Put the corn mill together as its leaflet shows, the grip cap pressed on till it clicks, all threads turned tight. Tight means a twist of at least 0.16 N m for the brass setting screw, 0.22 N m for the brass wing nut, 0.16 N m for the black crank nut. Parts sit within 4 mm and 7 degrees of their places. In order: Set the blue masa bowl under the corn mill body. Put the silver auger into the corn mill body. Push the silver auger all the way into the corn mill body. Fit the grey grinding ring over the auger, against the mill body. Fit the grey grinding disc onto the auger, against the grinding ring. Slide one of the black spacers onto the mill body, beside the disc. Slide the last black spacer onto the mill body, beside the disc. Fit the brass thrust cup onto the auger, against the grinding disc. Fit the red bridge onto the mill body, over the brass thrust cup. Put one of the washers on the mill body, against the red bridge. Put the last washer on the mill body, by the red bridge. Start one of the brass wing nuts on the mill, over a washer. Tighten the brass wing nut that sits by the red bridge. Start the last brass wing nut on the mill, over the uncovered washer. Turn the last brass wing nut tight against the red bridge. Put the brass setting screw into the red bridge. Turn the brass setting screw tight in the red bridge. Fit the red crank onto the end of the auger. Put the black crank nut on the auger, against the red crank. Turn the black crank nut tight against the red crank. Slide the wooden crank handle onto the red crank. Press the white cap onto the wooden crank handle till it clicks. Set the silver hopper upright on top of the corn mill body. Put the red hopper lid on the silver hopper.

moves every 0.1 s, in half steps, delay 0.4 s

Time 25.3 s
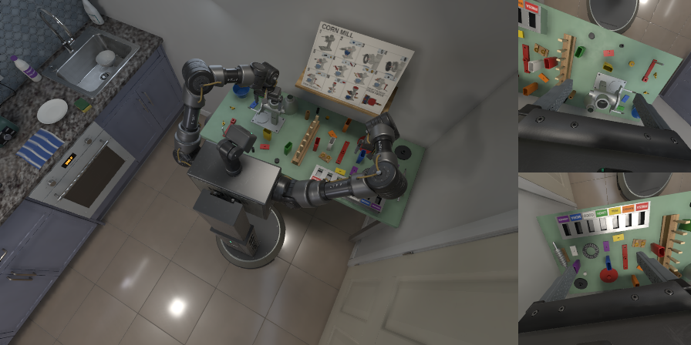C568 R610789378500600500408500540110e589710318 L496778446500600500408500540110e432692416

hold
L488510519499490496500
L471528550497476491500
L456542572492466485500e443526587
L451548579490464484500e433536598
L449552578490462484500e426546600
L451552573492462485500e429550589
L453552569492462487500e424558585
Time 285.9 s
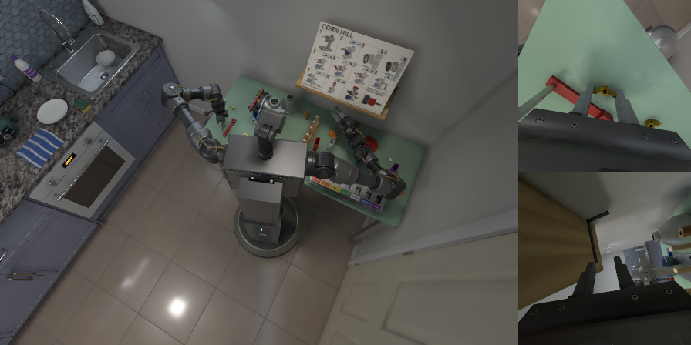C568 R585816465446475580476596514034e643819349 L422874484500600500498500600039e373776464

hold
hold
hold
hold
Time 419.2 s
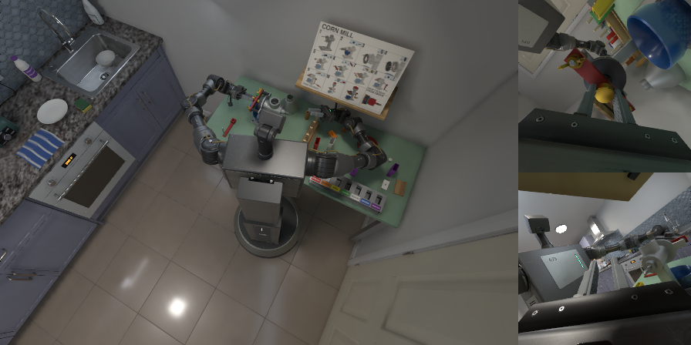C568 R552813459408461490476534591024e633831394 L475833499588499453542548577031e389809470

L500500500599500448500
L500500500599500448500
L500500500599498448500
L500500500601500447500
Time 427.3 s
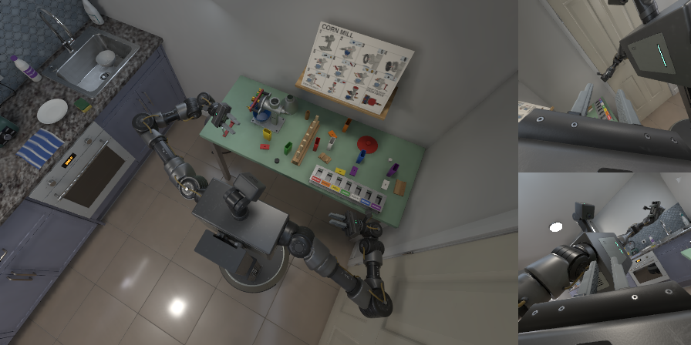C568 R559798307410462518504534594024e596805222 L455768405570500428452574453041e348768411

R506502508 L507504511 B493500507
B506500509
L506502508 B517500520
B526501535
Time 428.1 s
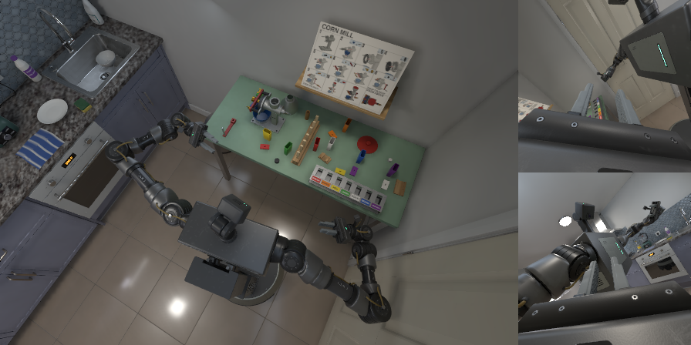C568 R549798301408461508493534594024e595805221 L435768385578500437458574448041e327768379

L497502503 B556504577
B557504579
B557504581
R496498499 B555504577
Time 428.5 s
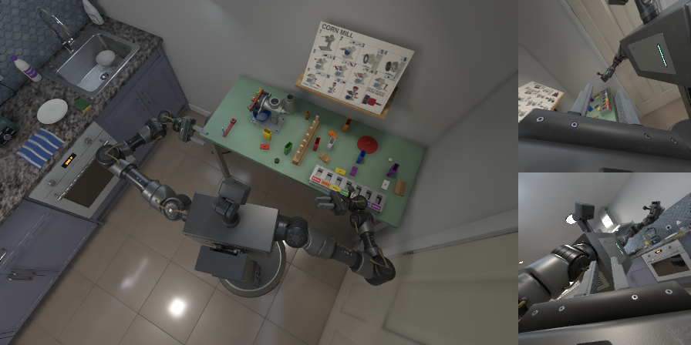C568 R548798332408461493478534591024e607805261 L421768397587500450467574442041e316768374

B552504574
B546503564
B540502555
L501498496 B532502544
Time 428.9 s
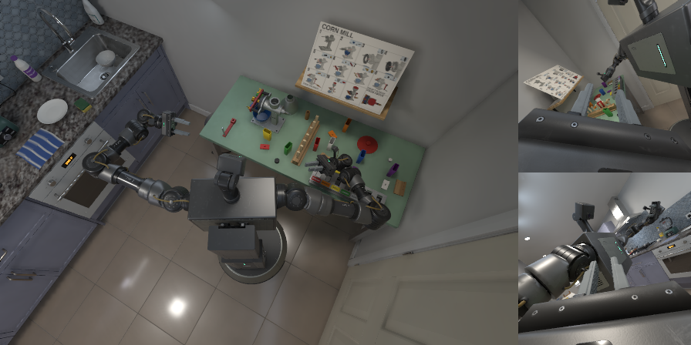C568 R538798375412461473459535584024e612805318 L401768411596500471480574436041e303768364

B523501533
L503498497 B513501518
R504500495
R506500494
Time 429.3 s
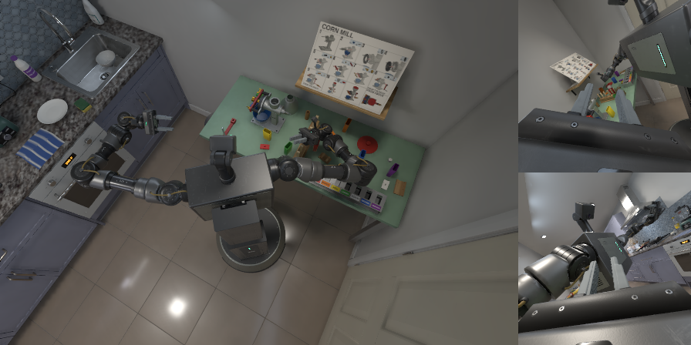C568 R522798410419461456443535575024e606805367 L381768418599500490493574433041e294768353

L506498496
hold
hold
hold
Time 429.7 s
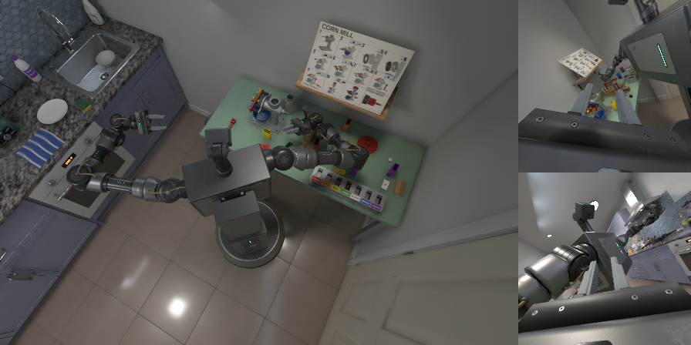C568 R516798420422461451439535571024e602805383 L374768420600500496497574433041e292768350

hold
L501498498
hold
hold
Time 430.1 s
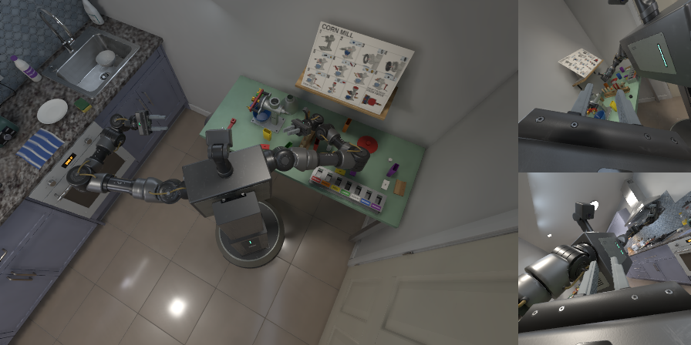C568 R516798419422461451439535571024e602805383 L375768419600500496497574433041e292768350

R480494508490494491500e497506516
R462486513481486481500e493510535
R451482516474480477500
R448482517474480475500
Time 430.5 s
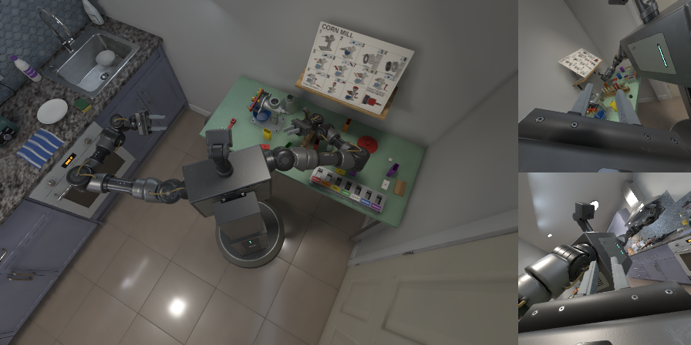C568 R517798419422461451439534571024e602805383 L375768419600500496497574433041e292768349

R449484515476482476500
R452484512478484476500
R455484511478484478500e487494553
R455484511478486478500
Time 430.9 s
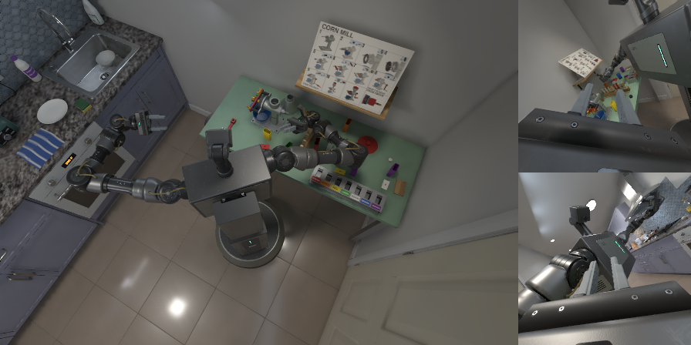C568 R510796421422464449437548561024e601806389 L375768419600500496497574433041e292768349

R453484510480486479500
R448486511480484477500
R442484511477480474500
R438482509478480472500
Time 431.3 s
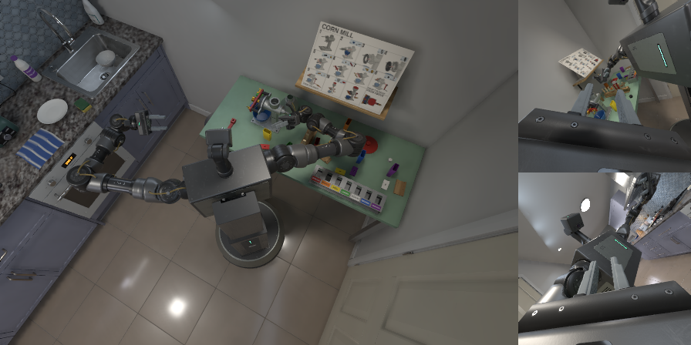C568 R501793424423468445440567544024e599801402 L374768419600500496497574433041e292768349

R436482509478482472500
R436484509478482472500
R434484508478482470500
R432484508480480470500
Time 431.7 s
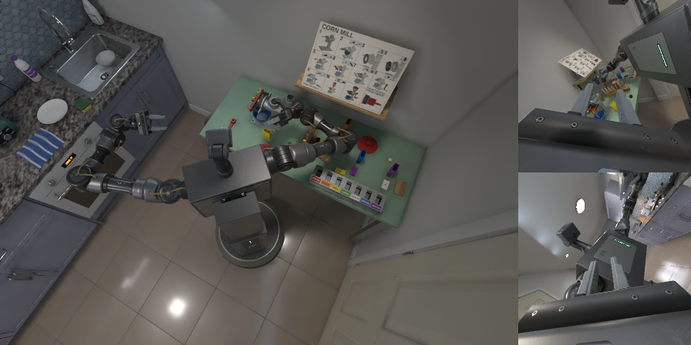C568 R490790426425471440448581526024e592812412 L375768419600500496497574433041e292768349

R432486508480482470500
R430488507481482469500
R430490507483482469500
R427490506483482467500
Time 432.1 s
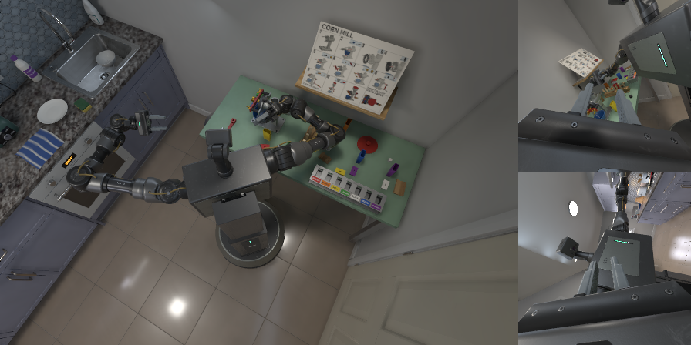C568 R477786428429476434463593506024e580821427 L375768419600500496497574433041e292768349

R424492507485482468505
R424496507486482466500
R424500509488484467508
R423506511488484465500
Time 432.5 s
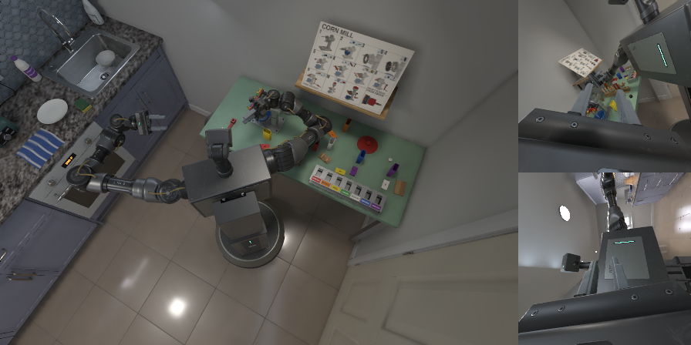C568 R463784429434481427484598489024e564824442 L374768419600500496497574433041e292767349

R422512513491486463504
R422520515493486462500
R424530520493488462503
R431542526495488463500
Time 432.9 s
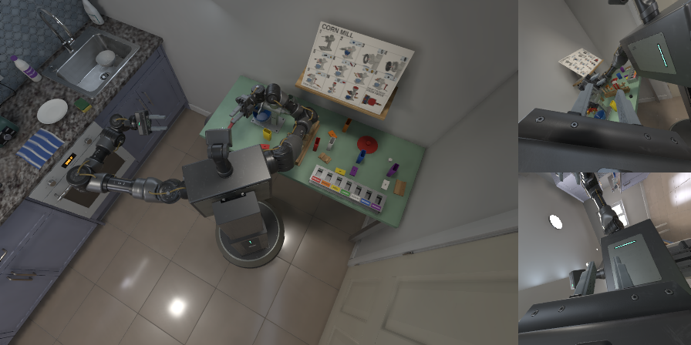C568 R448783431440488421509597478032e546820455 L374768419600500496497574433041e292768349

R440554531498490461500
R451564535500490460500
R462574538503492459500
R474580542505494459500
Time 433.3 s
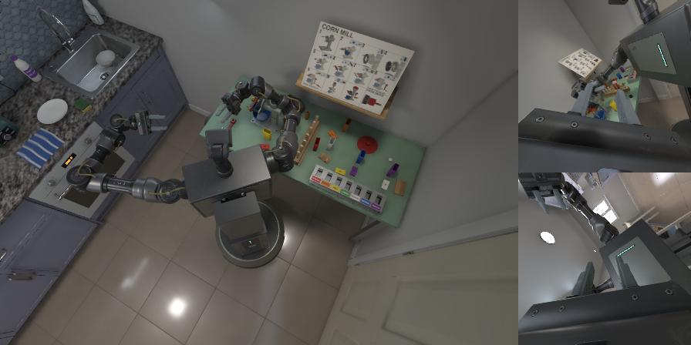C568 R432787434447497415536590474039e528810464 L374768419600500496497574433041e292767349

R486584544507498460500
R496586545507500460500
R504584547508502461500
R510582547511502459500
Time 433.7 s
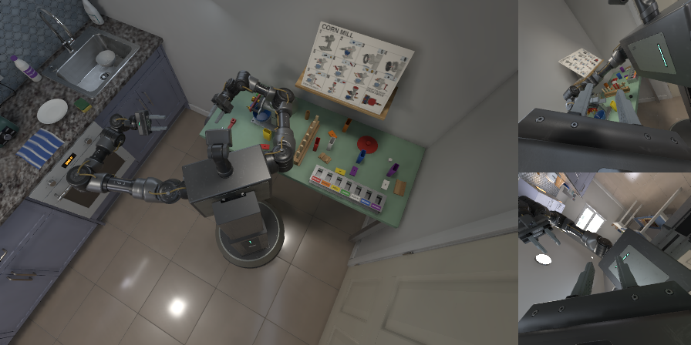C568 R422799441454510412561576477039e514796469 L374768419600500496497574433041e292768349

R514584547515504461500
R517582545517506461500
R521582547516510463500
R523578547518512464500
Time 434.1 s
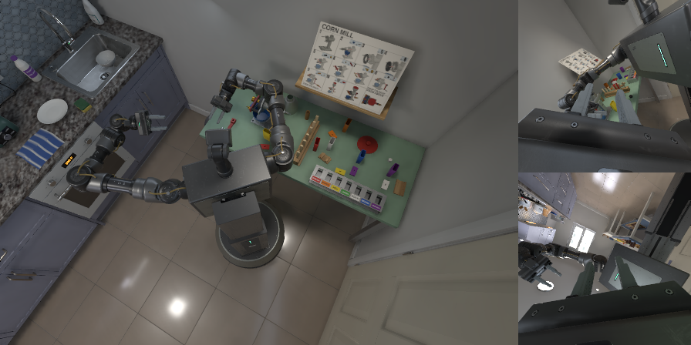C568 R420814449459522412578559479039e501782470 L374768419600500496497574433041e292768349

R524576543517514466500
R524572543519516466500
R524572543521518469500
R526570544521520469500
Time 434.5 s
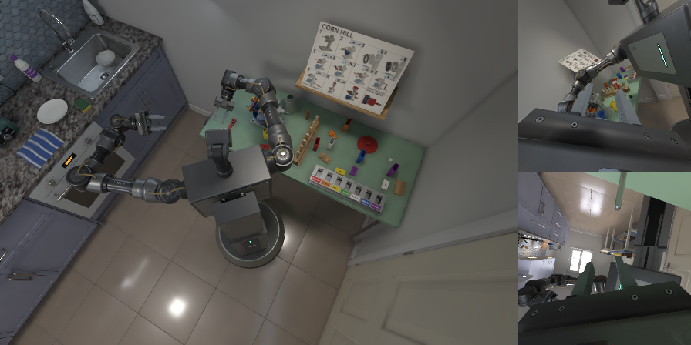C568 R423833460465543417591535480039e490776468 L374768419600500496497574433041e292768349

R526568542522520471500
R526566542521522473500
R524564537523524476500
R517568525519522479500
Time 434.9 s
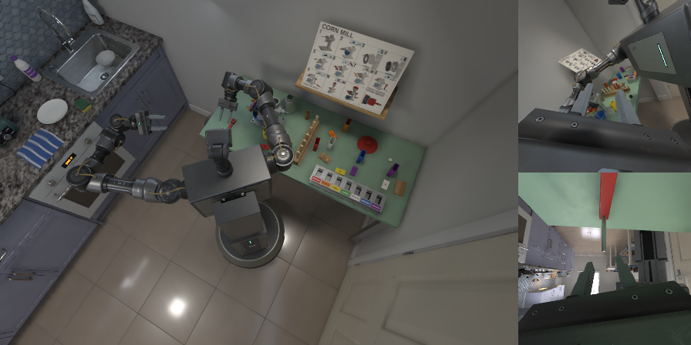C568 R428848469469561427595516473039e487778467 L374768419600500496497574433041e292768349

R511560512516518484500
R503536503509510492500
hold
hold
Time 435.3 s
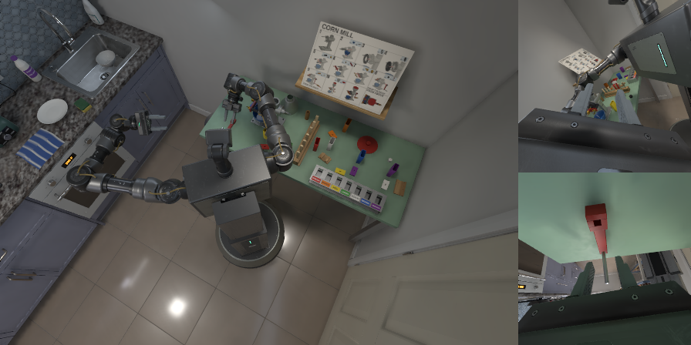C568 R433861478472576441592503460039e489783468 L374768419600500496497574433041e292768349

hold
R495506496
R488514492
R485522487500498500500
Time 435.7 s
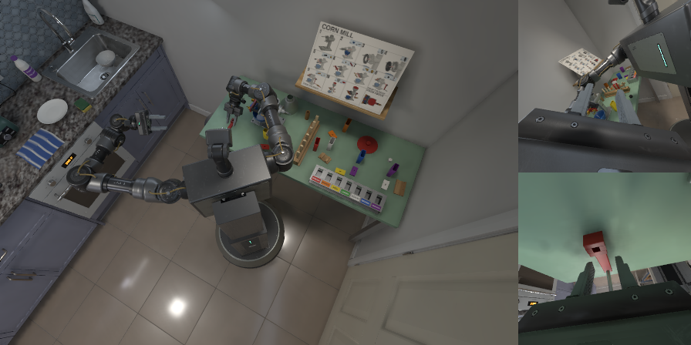C568 R435869479473582449588500452039e492787468 L374768419600500496497574433041e292768349

R488524486
R494518487
R498508493
hold
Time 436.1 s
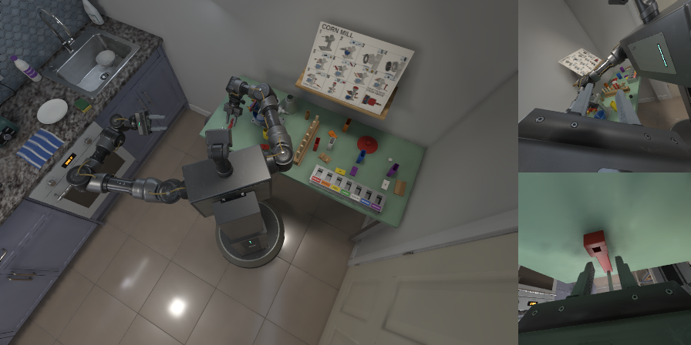C568 R434870478473582449588500453039e492788468 L374768419600500496497574433041e292768349

hold
R500500500500500500461
hold
hold
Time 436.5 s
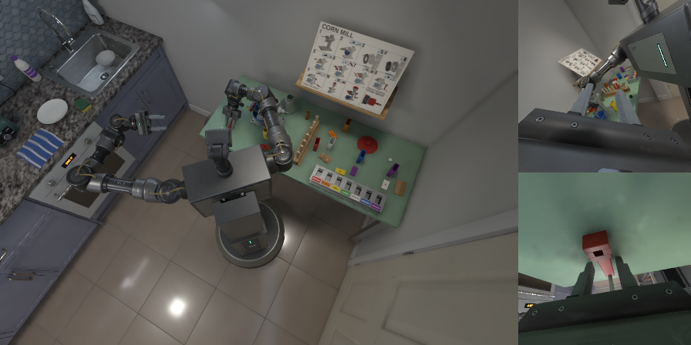C568 R432874476473582449588500453039e491790468 L374768419600500496497574433041e292768349

hold
hold
hold
R500498500
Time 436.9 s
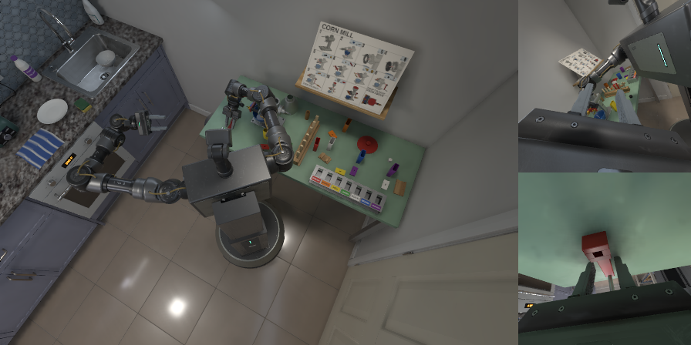C568 R432874476473582449588500453028e491790468 L374768419600500496497574433041e292768349

R500482500
R500464500
R502466501
R503482499
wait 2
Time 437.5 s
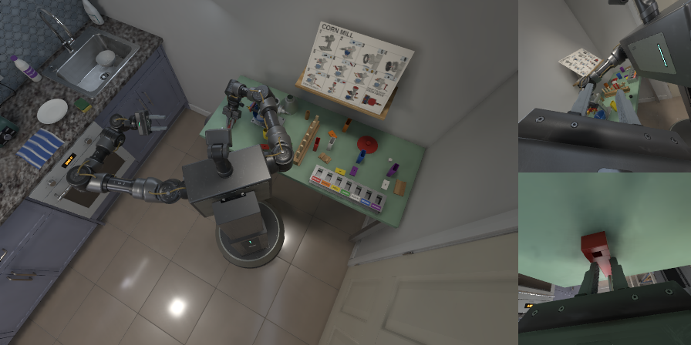C568 R432873476473582449588500453022e491790468 L374768419600500496497574433041e292768349

hold
R501454498
R500412494501498503500
R502392492508490509500
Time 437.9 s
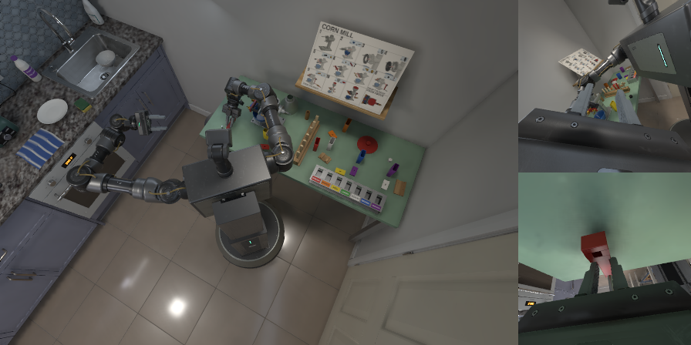C568 R432869476473582449588500453022e492787468 L374768419600500496497574433041e292768349

R504404487515482513500
R506416487520476517500
R509424486521474519500
R512426481520472521500
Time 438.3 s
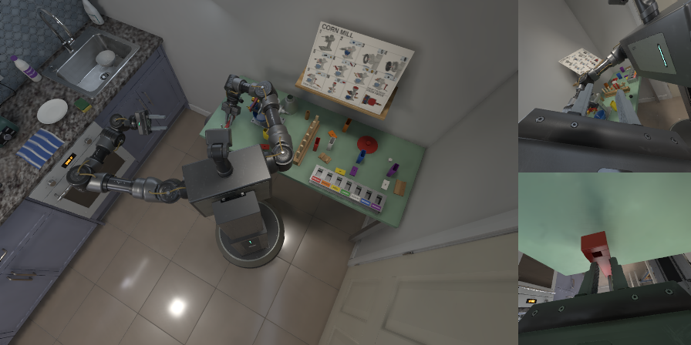C568 R432864476473582449588500453022e495782469 L374768419600500496497574433041e292768349

R518428476520474521500
R526430473520474521500
R535434469521474519500
R544442468523474520500
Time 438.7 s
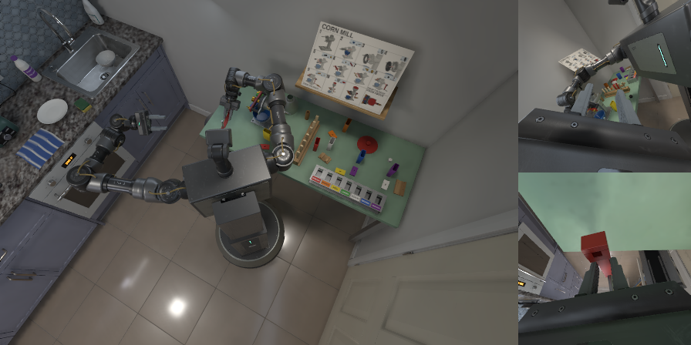C568 R433844473471585456594515468022e505771469 L374768419600500496497574433041e292768349

R551450466523474520500
R559460467523474520500
R567470467523476520500
R572480471524476518500
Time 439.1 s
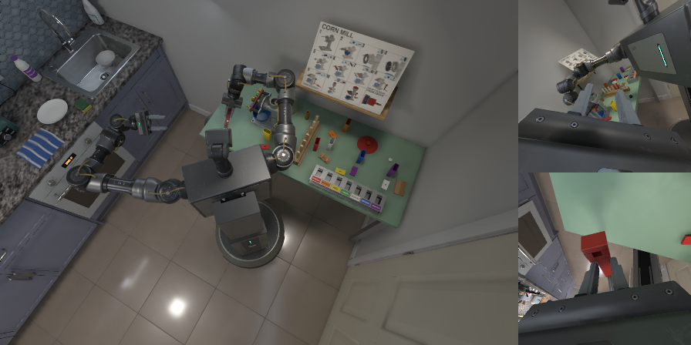C568 R438830468466587464594532490022e519763468 L374768419600500496497574433041e292768349

R578490473524476518500e603500460
R579496477525478519500
R582502480525478519500
R583508485528478517500
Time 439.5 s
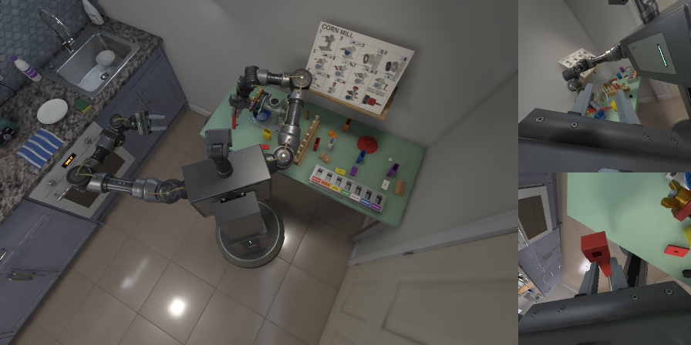C568 R449822462460587473589545513022e538761463 L374768419600500496497574433041e292768349

R584512487528480517500
R585516492528482517500
R586520494528482517500
R587524499531482516500
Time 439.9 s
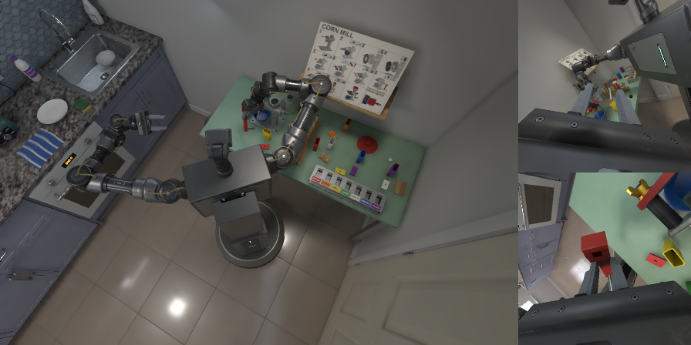C568 R465821457452586482579551535022e559762454 L374768419600500496497574433041e292768349

R588524501533484515500
R587526503534486513500
R589530506536486514500
R589532510536488514500
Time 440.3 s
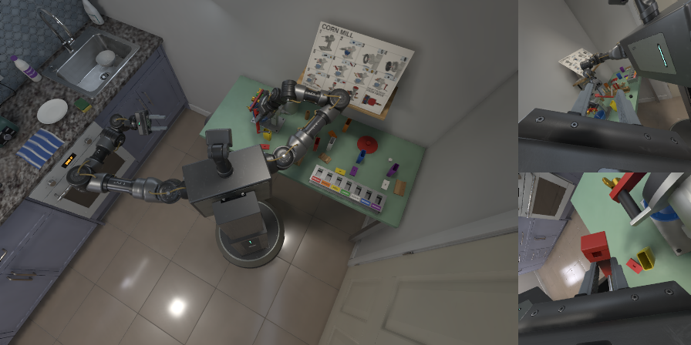C568 R482825455444582492566550556022e580771439 L374768419600500496497574433041e292768349

R588534514536490512500
R587536518537494510500
R587536522539496508500e527528397
R588538526540496507500
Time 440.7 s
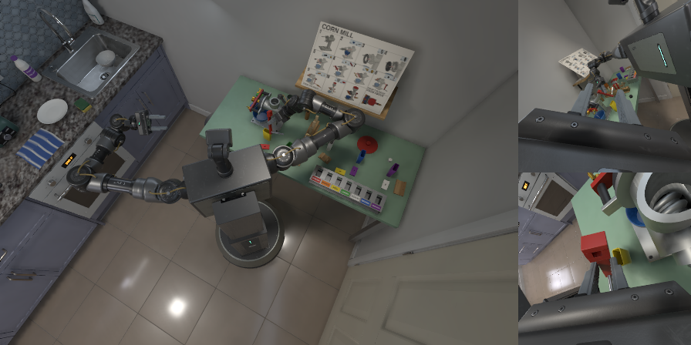C568 R500831455436577505555541573022e596780416 L374768419600500496497574433041e292768349

R582538533540498507500
R560538541535500503500
R536532545529502501500
R512520533519502500500
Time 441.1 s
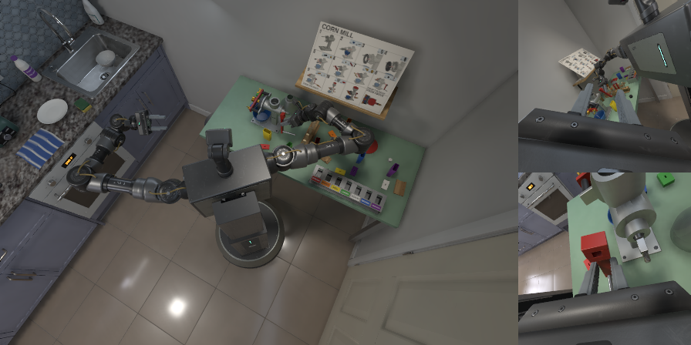C568 R518838459430569520548524584022e603785393 L375768419600500496497574433041e292768349

R502506513
hold
hold
hold
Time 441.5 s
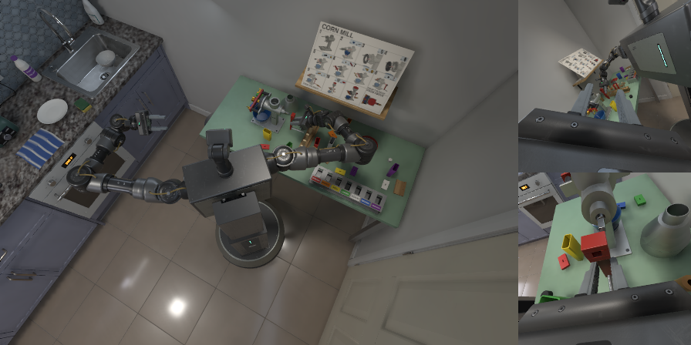C568 R531846466428560536547504588022e604788384 L375768419600500496497574433041e292768349

R500498500
hold
R497498501
hold
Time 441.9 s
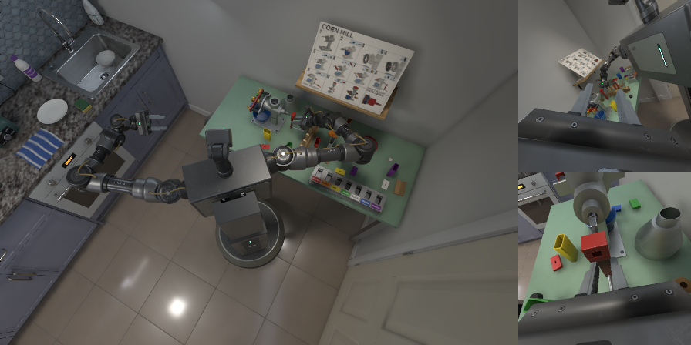C568 R531847468429559538548501588022e604788385 L375768419600500496497574433041e292768349

hold
hold
R491496503501500503500
R483496507
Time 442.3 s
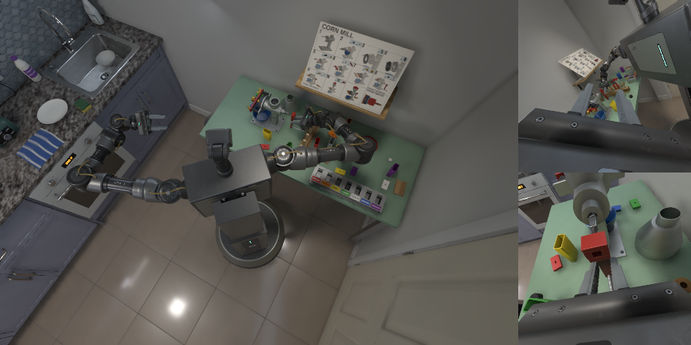C568 R531847468429559538548501588022e604788385 L375768419600500496497574433041e292768349

R478496510501500503500
R480496510501500503500
R487496506
hold
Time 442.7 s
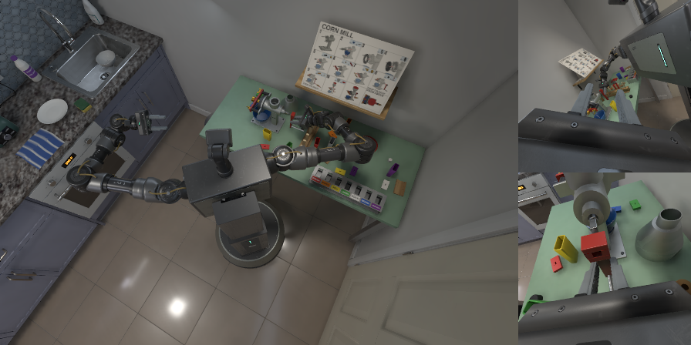C568 R530847469428558539548501588022e604788385 L375768419600500496497574433041e292768349

R501496498502500501500
hold
hold
R495498503
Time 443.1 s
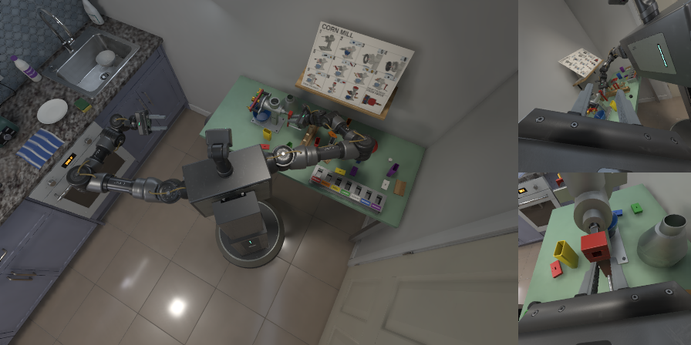C568 R527847471428557539548501588022e604787389 L374768419600500496497574433041e292768349

R491498503
R488498505
R488498505
hold
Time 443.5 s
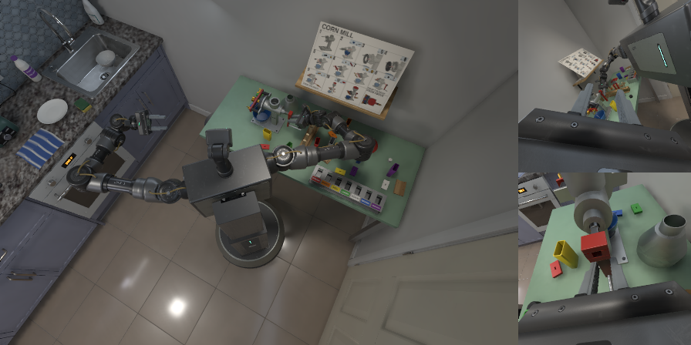C568 R527847470428557539548500588022e604787388 L375768419600500496497574433041e292768349

hold
hold
R496498499
R497498497
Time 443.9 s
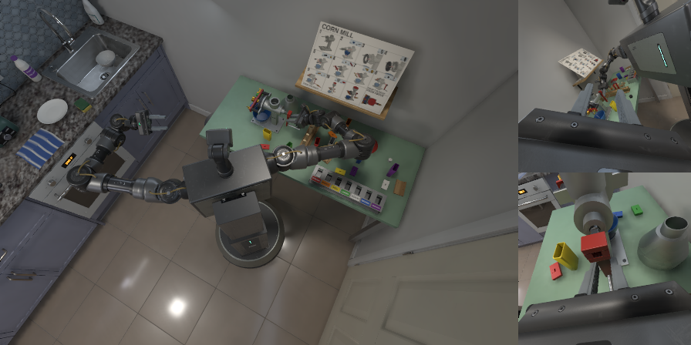C568 R525847471427556539548500588022e604787390 L375768419600500496497574433041e292768350

hold
R498500499
R499500502
hold
R501496504
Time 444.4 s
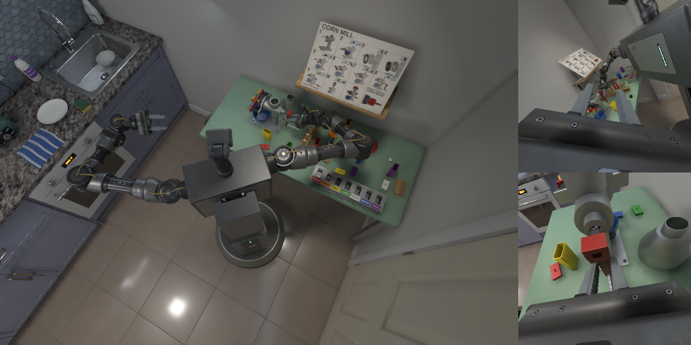C568 R525847471427556539548500588022e604787390 L375768419600500496497574433041e292768349

hold
R499494502
hold
R496494499
R497494497
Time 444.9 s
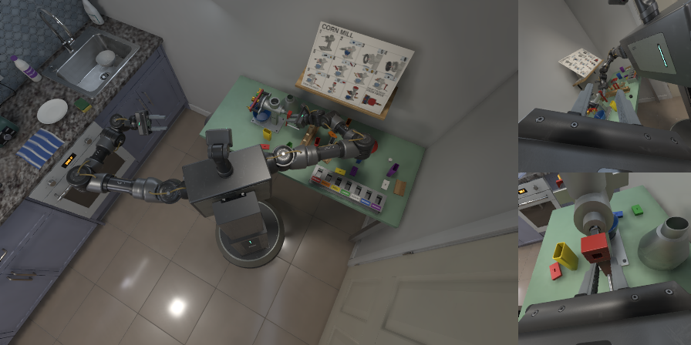C568 R525847472427556539548500588022e604787390 L375768419600500496497574433041e292768349

R497496497
R497498497
R498500499500500500500
hold
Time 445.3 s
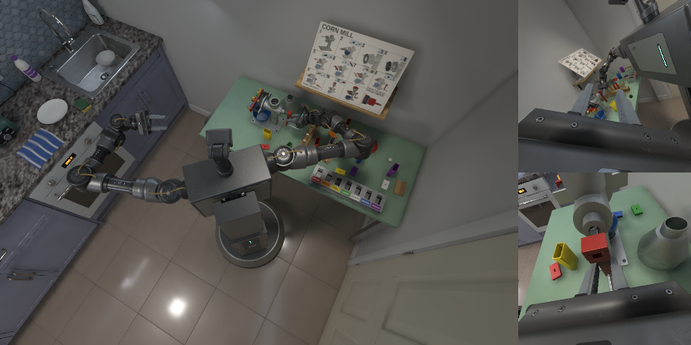C568 R525846471428557539548500588022e604787390 L375768419600500496497574433041e292768349

hold
hold
R501496504513500494500
R504496508523500488500
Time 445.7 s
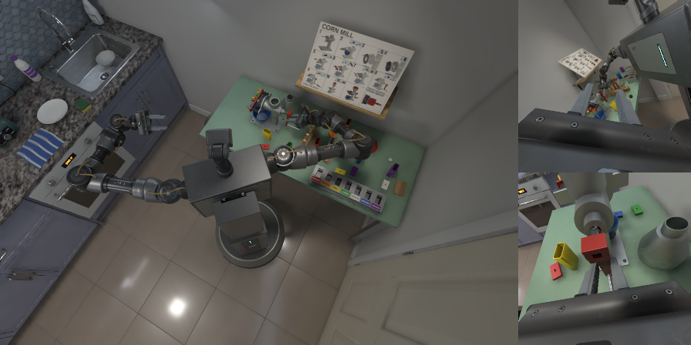C568 R525847471428557539548500588022e604787390 L375768419600500496497574433041e292768349

R502498507518500491500
R499500502508500496500
R499500502
R499500502
R501498503
